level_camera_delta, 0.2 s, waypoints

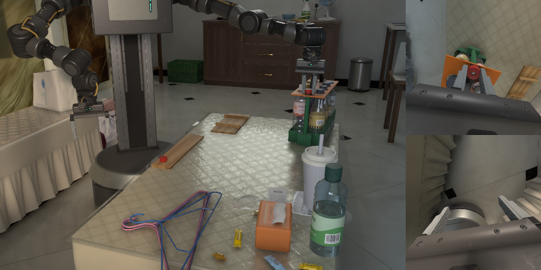R -432 484 1369, 0 100 0, -96 0 -29, 110. L 420 349 1489, 0 100 0, -93 0 37, 27. Base. Camera 584, 0 34 94, 100 1 0

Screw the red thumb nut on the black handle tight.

R500500500 L499498499500556500495 B500500500
